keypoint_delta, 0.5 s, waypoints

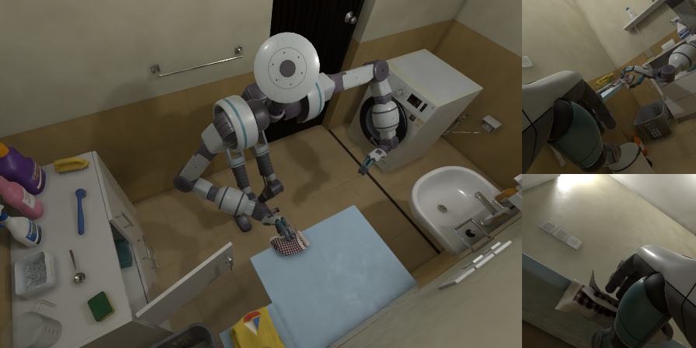R 217 1266 496, 50 12 -86, 7 -99 -10, 65, tips 21 15 154, 30 101 154, 6 101 155. L 703 1289 951, -44 76 -48, 50 65 58, 24, tips 21 -36 153, 30 -80 154, 6 -81 154. Base. Camera 2055, 5 82 57, 100 -6 0

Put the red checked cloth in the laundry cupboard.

R503504493503488497500496503t500502500i500499501m500499500 L500500500t500500500i500499500 B500500500
